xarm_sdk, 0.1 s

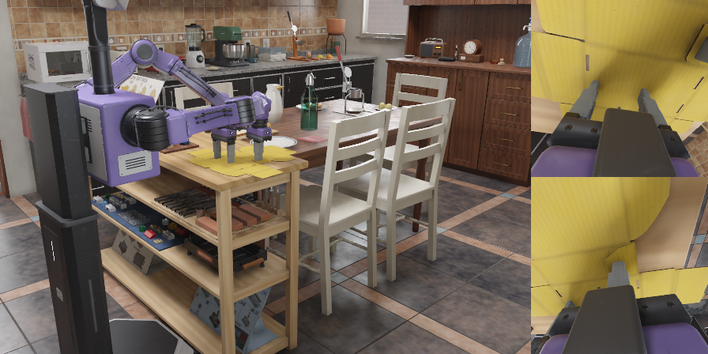R 621 -58 20, 0 4 -100, 0 -100 -4, 0. L 531 41 15, 0 0 -100, 1 -100 0, 72. Base. Camera -639 -1480 571, 64 70 -32, 74 -68 -1
right.set_servo_cartesian([621.5, -57.9, 20.0, -177.7, -0.1, 0.2])
right.set_gripper_position(0)
left.set_servo_cartesian([530.6, 40.9, 14.9, 180.0, -0.1, 0.5])
left.set_gripper_position(655)
base.move(0.0, 0.0, 0.0)

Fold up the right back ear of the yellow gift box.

right.set_servo_cartesian([613.1, -57.2, 45.8, -177.7, -0.1, 0.2])
left.set_servo_cartesian([530.6, 40.5, 8.5, 179.9, 0.1, 0.2])
base.move(0.2, 0.0, 0.0)
